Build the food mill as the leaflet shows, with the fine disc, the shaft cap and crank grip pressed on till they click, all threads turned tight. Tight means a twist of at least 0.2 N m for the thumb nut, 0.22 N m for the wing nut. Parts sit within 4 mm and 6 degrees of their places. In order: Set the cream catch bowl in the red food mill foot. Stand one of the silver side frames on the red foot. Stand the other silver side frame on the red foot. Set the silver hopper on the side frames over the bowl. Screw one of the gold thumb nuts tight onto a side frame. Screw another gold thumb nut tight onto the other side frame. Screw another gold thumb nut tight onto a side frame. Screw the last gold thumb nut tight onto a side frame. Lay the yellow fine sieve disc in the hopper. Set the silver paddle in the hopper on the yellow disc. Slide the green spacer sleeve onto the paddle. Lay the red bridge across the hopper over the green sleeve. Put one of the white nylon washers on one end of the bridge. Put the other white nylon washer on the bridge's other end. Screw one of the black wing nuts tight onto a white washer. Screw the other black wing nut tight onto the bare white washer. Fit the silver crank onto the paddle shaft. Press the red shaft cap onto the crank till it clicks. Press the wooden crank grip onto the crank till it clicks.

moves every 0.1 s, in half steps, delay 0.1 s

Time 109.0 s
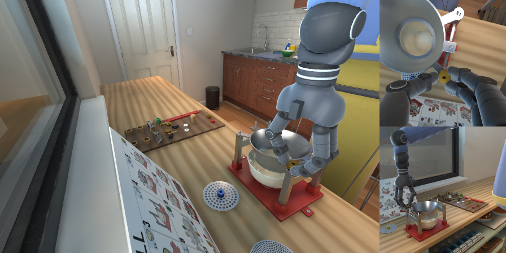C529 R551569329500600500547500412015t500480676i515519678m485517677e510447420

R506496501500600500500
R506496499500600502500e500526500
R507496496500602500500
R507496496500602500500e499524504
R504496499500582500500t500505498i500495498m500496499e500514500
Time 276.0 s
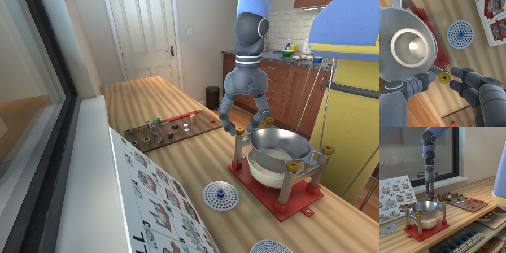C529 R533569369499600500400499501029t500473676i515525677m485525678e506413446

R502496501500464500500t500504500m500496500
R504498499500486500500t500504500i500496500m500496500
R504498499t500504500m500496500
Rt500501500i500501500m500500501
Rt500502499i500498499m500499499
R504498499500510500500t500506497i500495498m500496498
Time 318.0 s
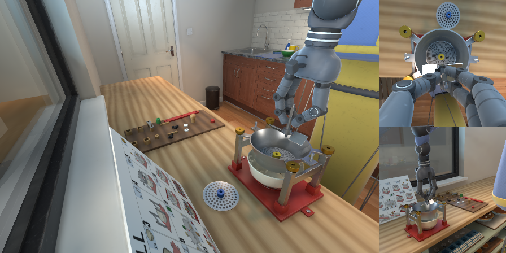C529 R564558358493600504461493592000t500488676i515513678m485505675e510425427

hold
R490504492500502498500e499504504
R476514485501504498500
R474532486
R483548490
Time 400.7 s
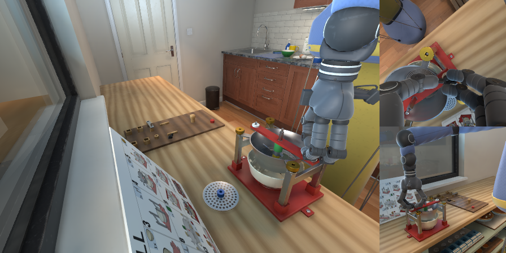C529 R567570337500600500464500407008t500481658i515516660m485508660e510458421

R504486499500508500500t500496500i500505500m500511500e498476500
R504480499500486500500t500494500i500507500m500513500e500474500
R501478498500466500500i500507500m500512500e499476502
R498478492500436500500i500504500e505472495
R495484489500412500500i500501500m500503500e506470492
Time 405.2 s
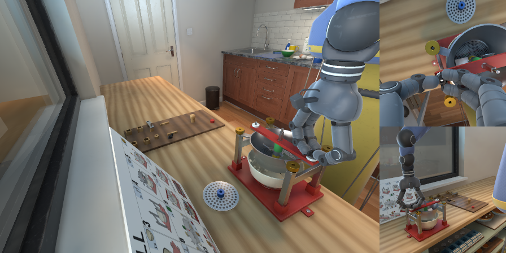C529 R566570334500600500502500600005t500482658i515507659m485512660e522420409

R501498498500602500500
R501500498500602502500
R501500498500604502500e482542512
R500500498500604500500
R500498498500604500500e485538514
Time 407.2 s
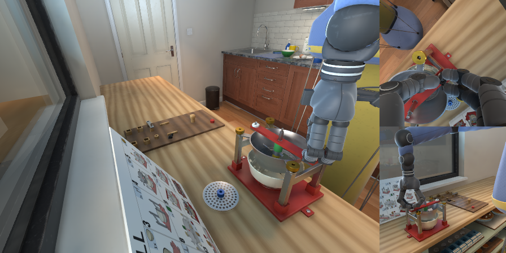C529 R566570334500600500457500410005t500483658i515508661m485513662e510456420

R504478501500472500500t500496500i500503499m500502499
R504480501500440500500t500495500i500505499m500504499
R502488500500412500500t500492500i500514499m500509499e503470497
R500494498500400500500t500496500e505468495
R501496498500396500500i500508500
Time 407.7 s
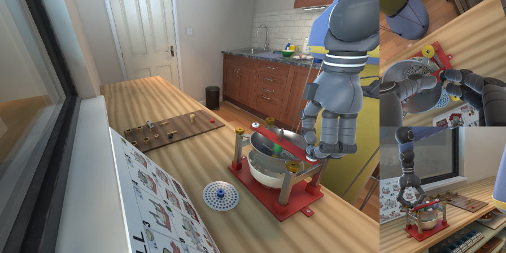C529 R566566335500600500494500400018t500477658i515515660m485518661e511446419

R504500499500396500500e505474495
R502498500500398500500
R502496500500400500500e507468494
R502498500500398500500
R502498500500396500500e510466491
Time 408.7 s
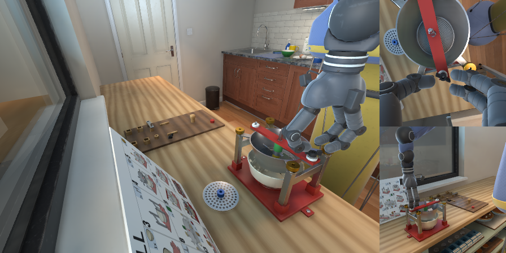C529 R566566334501600500597499522026t500475658i515523660m485524660e516429414

R504506501500398500500e519470483
R504512499500404500500t500506501i500495500m500495500
R504518499500434500500
R502518500500466500500t500505500i500495500m500495500
R502510500500488500500t500503500i500495500m500495500
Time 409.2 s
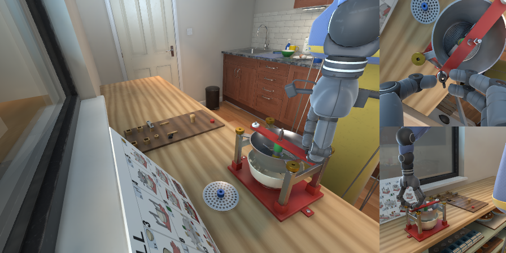C529 R566568334500600500550500587018t500479659i515520660m485520660e521422410

Rt500503500i500495500m500495500
Rt500503500i500495500m500495500
Rt500504500i500495500m500495500
Rt500499500i500495500m500500499
Rt500498499i500495500
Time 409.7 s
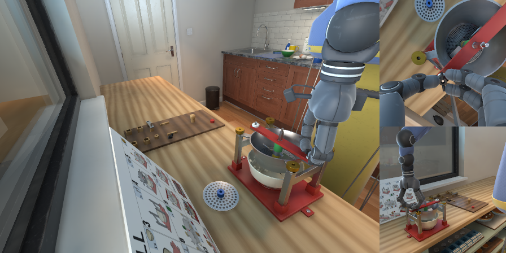C529 R566570334500600500545499589008t500483659i515513660m485515661e521422409

R504500499t500501499i500500499m500498499
Rt500506497i500499498m500495498
Rt500509496i500496497m500492497
Rt500509495i500495497m500492496
Rt500508496
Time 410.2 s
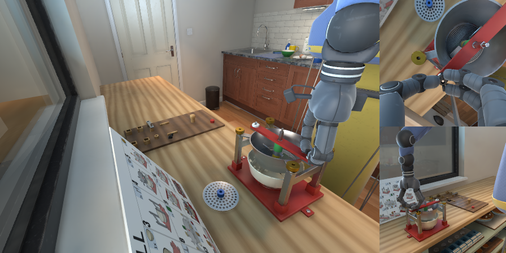C529 R566570334500600500545499589006t500484658i515510659m485514660e521422409

Rm500492496
R504498499500512500500
R504498499500530500500i500495498
R504498499500558502500e489522507
R504498499500584502500
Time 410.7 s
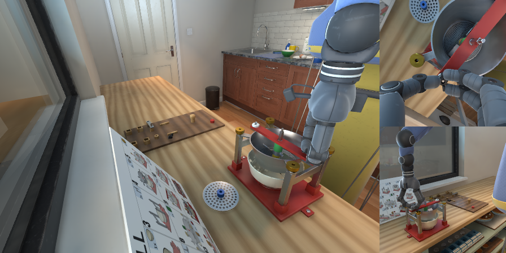C529 R566570334501600500557499582005t500484658i515509659m485514660e520424410

R504498499500600500500
R504498499500604500500e483542514
R504498499500606500500
R504498499500606502500
R504498499500604500500e485540514
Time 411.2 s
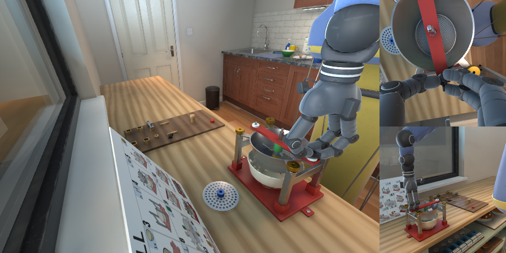C529 R566570335501600500600499506005t500484658i515509659m485514660e516433414

R503498497500602500500
R503498497500602500500
R504498499500602500500e494534508
R504498499500600500500
R504498499500598500500
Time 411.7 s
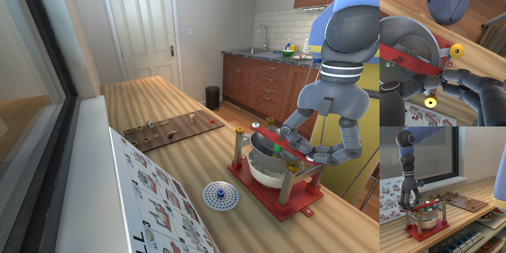C529 R566570335500600500565499424005t500484658i515509659m485514660e513442417

R504498499500598500500
R504498499500600500500e497534505
R504498499500602500500
R504498499500600500500
R504496499502590500500t500505497i500497498m500494497e497522503
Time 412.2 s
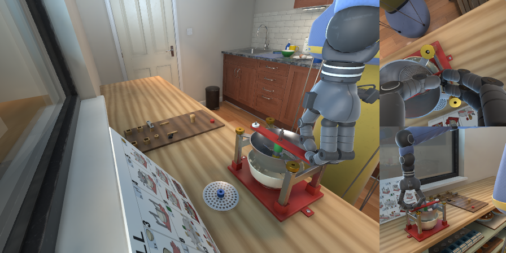C529 R566570335500600499481499402004t500484658i515509659m485514660e511451419

R504492499502554500500t500501499i500499499m500498499e501496498
R504488499500516502500t500499500i500501500m500501500e500474498
R502482501499490502500t500498500i500502500m500502500e502476500
R502476501500472500500t500497500i500504500m500503499e500478502
R502482501500440500500t500495500i500505500m500504500e500476502
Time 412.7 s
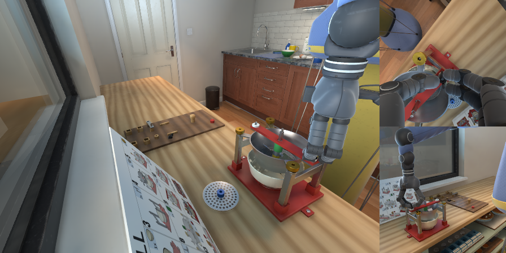C529 R566568334500600500456499410008t500482658i515510660m485516660e511450418

R502488500500412500500t500493500i500512500m500507500e503468497
R502494500500400500500t500495500e508468492
R501496498502398500500
R502498500500398500500
R502496500500396500500e507468494
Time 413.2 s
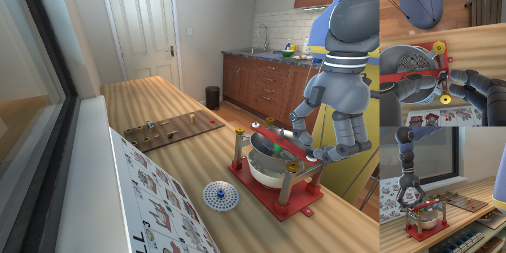C529 R566566334500600500533500406025t500476658i515522660m485523660e512442417

R502498501500398500500
R502498500500398500500e512464489
R502500500500398500500
R503498497500396500500
R502498500500396500500e514468489
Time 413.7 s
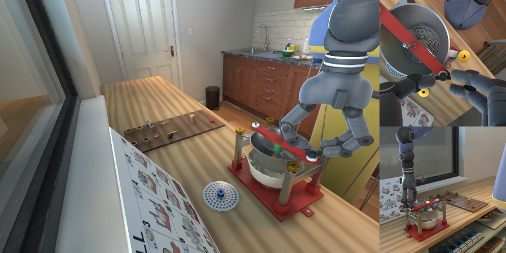C529 R566566335500600500595500470025t500475659i515523660m485523660e515433415

R502498500500398500500
R502496500500398500500
R504500499500398500500e517468486
R504506499500398500500
R504514499500404500500t500506500i500496500m500495499
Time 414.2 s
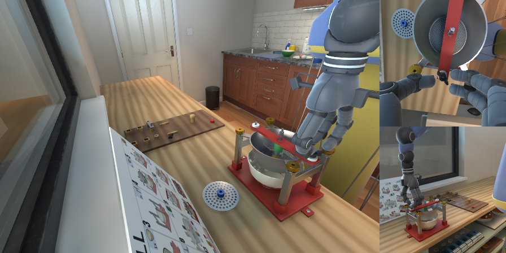C529 R566566334500600500581500558025t500475659i515523660m485523660e519423412

R504518499500434500500
R502516500500466500500t500505500i500496500m500495500e506500490
R502510500500486500500t500503500i500496500m500495500
Rt500502500i500496500m500495500
Rt500503500i500496500m500495500
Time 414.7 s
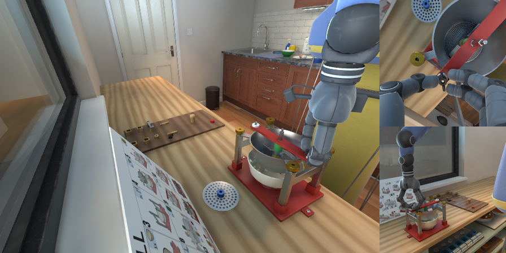C529 R566570334500600500550500587013t500482659i515518660m485517660e522420408

Rt500498500i500496500m500500501
R504498499500506500500i500496501m500501500
R504498499500522500500i500496501
R504498499500544500500i500495500
R502498500500570502500i500494500
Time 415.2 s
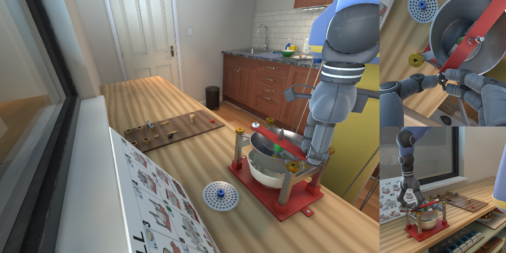C529 R566570334500600500559499581012t500480659i515512661m485517661e521421409

R502498500500592502500t500503499i500499499m500497499e482536512
R504498499500602500500t500507497i500498497m500494497
R503498497500604500500t500509496i500497497m500491496e483540514
R502500500500604500500
R504496499500602502500t500507497i500496498m500491496
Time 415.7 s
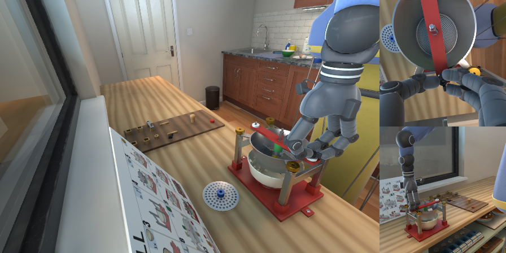C529 R566571334501600500599499510006t500484657i515508658m485516660e517430412

R504498499500602502500e486538511
R504498499500602500500t500507497i500495498m500491496
R504498499500602500500e487538513
R504498499500602500500
R504498499500604500500e494534508
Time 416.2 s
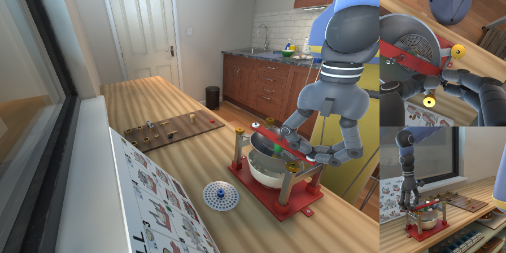C529 R566570334501600500568500427005t500484658i515507659m485516661e513440416

R504498499500604500500
R504498499500602502500
R504498499500602500500e492534510
R504498499500602500500
R504496499500594500500t500505498i500497498m500494497e496528507
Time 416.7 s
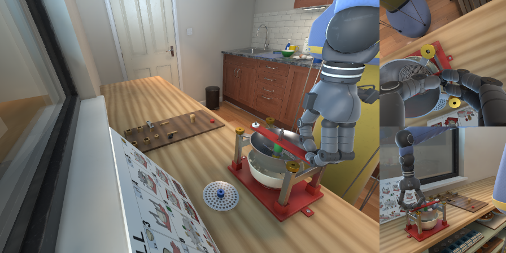C529 R566571334501600500482500402005t500484658i515507659m485516661e511449418

R504492499500556502500t500501499i500499499m500498499e498500500
R504488501500516502500t500499500i500501500m500501500e503470495
R504482501500490500500t500498500i500503500m500502500e508454492
R502478501500472500500t500496500i500504500m500503499e505458497
R502482501500440500500t500495500i500505500m500504499e505464497
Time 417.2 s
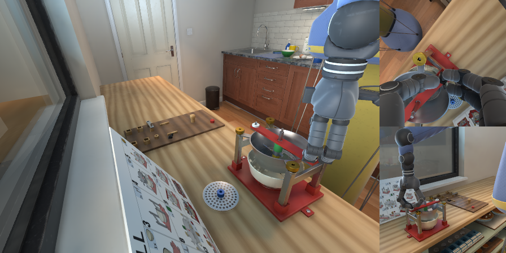C529 R567568334500600500455500411009t500482658i515509659m485518661e512446417

R502488500500412500500t500494500i500512500m500505499e507468494
R500494498500400500500e505468497
R502496500500398500500i500508501
R502498500500398500500i500504501e510468491
R502498500500398500500
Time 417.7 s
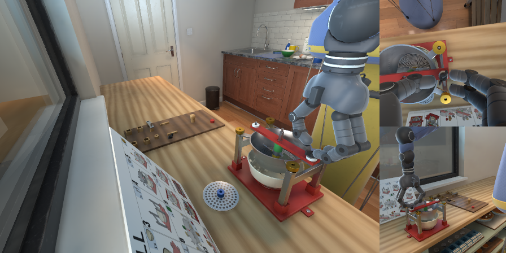C529 R566566334500600500533500406024t500476658i515522660m485523660e513437416

R504496499500402500500e507482494
R502496500500408500500
R502498500500406500500
R502498500500400500500
R504498499500398500500
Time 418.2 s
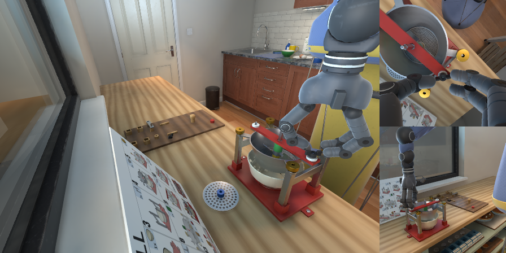C529 R566566334500600500594499465025t500476658i515523660m485523660e516430414

R503498497500398500500e517466486
R504500499500396502500
R502498500500396502500
R502504501500398500500e517472486
R502510500500400500500t500503500i500498500m500497500
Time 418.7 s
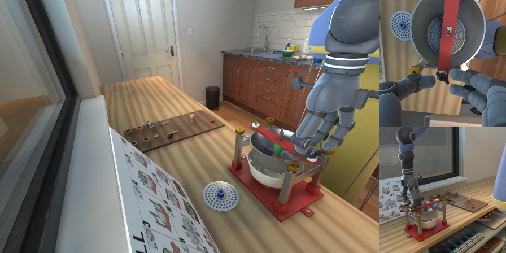C529 R566567334500600500584500554025t500476658i515523660m485523660e520421411

R504518499500424500500t500506500i500495500m500495500
R504518499500456500500m500495500
R504512499500482500500i500495500m500495500
Rt500502500i500495500m500495500
Rt500502500i500495500m500495500
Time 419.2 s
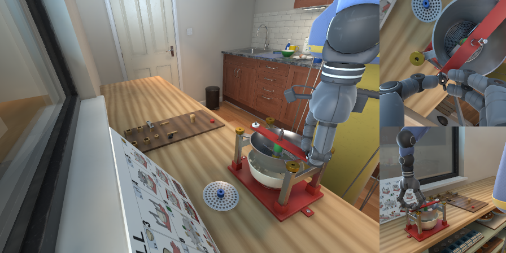C529 R566571334500600500550500587014t500481658i515517660m485518660e523418407

Rt500498500i500495500m500500499
R502498500500502500500i500495500m500501499
R502498500500516500500i500495500e498506500
R502498500500536500500i500495500
R504498499500562500500t500503499i500499499m500498499
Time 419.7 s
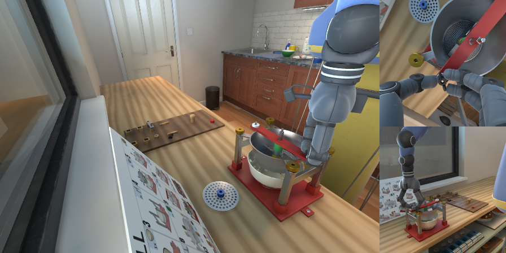C529 R566571334500600500557500582012t500480658i515510660m485518660e523419408

R504498499500586500500t500506498i500498498m500495498e479538515
R501498498500600500500t500509496i500497497m500492497
R501498498500604500500e481540515
R504498499500602500500t500507497i500496498m500490496
R504496499500602502500
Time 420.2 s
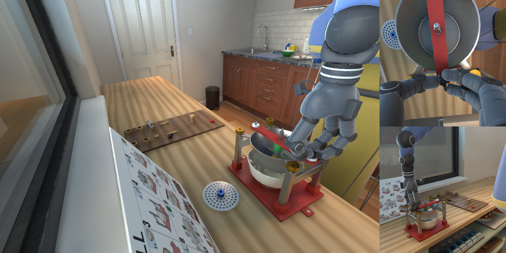C529 R566571334501600500599499516006t500484657i515507658m485518660e518427411

R504498499500602502500i500496499e484540512
R504498499500604500500t500507497
R504498499500604500500i500495498m500490496e485540514
R504498499500602500500
R504498499500602500500e492536508
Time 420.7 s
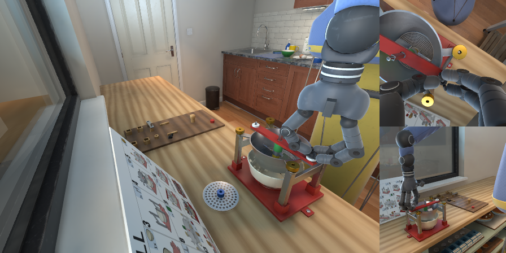C529 R566571334500600500572500431005t500484658i515507659m485517661e514437415

R504498501500602500500
R504498501500602500500
R504498499500602500500e494536508
R504498499500602500500
R506498499500600500500t500506497i500496498m500492496e497532505
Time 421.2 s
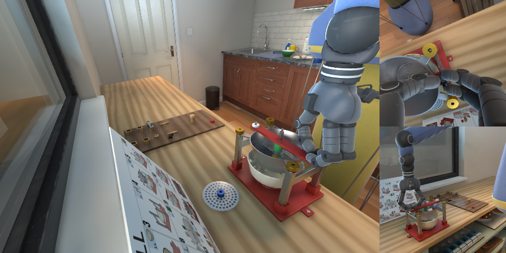C529 R566571334500600500489500401005t500484658i515507659m485516661e512446417

R504494501500568500500t500503499i500498499m500497499e497510505
R504490501t500499500i500501500m500501500e505482495
R504484501500496502500t500498500i500502500m500502500e506456492
R504478499500480502500t500496500i500503499m500502499e508454492
R502478500500450500500t500495499i500504499m500504499e507458496
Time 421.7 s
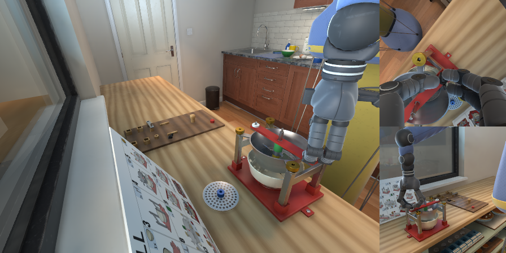C529 R567569334500600500455500410009t500482658i515509659m485518661e512445417

R502486500500418500500t500493500i500513500m500507499e504468499
R500492500500402500500t500496501i500513501m500504500e505470497
R502496500500398500500t500498501e510466491
R502498500502402500500
R504498499500406500500m500499500e507486494
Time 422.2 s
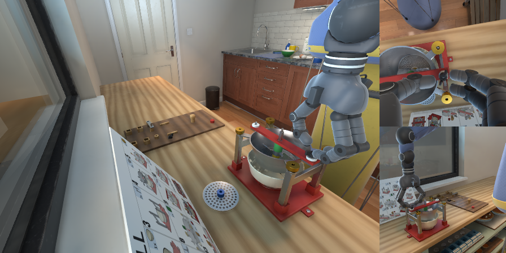C529 R566567334500600500529500404025t500476659i515522660m485524660e514435415

R502498500500406500500
R502498500500404500500
R502496500500400500500
R502498500500398500500
R504498499500398500500e517464486
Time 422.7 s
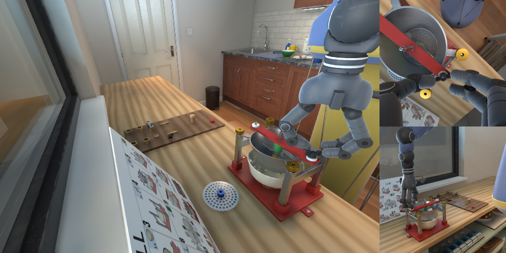C529 R566566334500600500592500461025t500476659i515523660m485523660e516429414

R504498499500396500500
R504498499500396500500
R502500500500398500500e519468485
R502502500500398500500
R504510499500398500500
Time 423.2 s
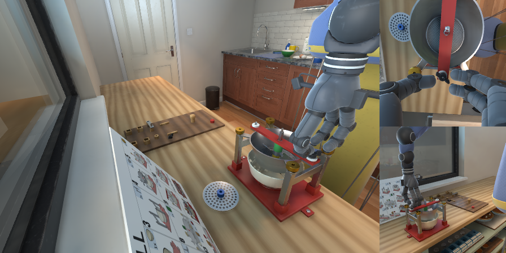C529 R566567334500600500587500550024t500476659i515523660m485523660e521419410

R502516500500414500500t500505500i500495500m500495500e520482481
R502518500500448500500e513496485
R504514499500476500500i500495500m500495500
R502506500500492500500t500503500i500495500m500495500
Rt500503500i500495500m500495500
